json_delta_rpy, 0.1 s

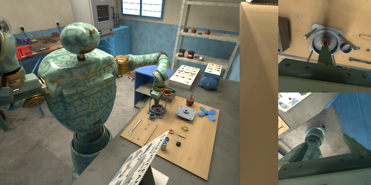R 318 -278 316, 0 0 -100, 0 -100 0, 110. L 353 315 58, 0 0 -100, 28 -96 0, 0. Base. Camera 777 -272 633, -59 59 -56, 69 72 3

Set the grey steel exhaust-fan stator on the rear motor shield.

{"left": {"position": {"x": -1.5, "y": 8.8, "z": 12.9}}}
